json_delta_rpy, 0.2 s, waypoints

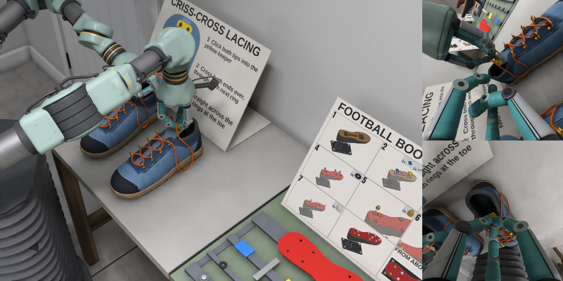R 582 68 135, -1 4 -100, -44 -90 -4, 0, tips 0 -9 147, 6 4 145, -5 5 146. L 539 150 151, 62 -65 -44, -77 -41 -48, 21, tips 0 -28 101, 12 -7 147, -12 -7 147. Base. Camera 533 -887 1000, 10 71 -70, 99 -14 0

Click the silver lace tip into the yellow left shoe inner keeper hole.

{"right": {"position": {"x": -0.1, "y": -0.2, "z": 2.6}, "rotation": {"roll": 0.6, "pitch": 0.1, "yaw": 0.0}, "thumb": {"thumb_x": 0.0, "thumb_y": 15.7, "thumb_z": -9.5}, "index": {"index_x": -7.5, "index_y": -7.2, "index_z": -6.7}, "middle": {"middle_x": 5.6, "middle_y": -11.8, "middle_z": -7.9}}, "left": {"position": {"x": -0.3, "y": 0.1, "z": 0.4}, "rotation": {"roll": -0.1, "pitch": 0.3, "yaw": 0.1}, "thumb": {"thumb_x": 0.0, "thumb_y": 0.0, "thumb_z": 2.0}, "index": {"index_x": 0.6, "index_y": 0.4, "index_z": -0.1}, "middle": {"middle_x": 0.2, "middle_y": -0.1, "middle_z": 0.0}}}
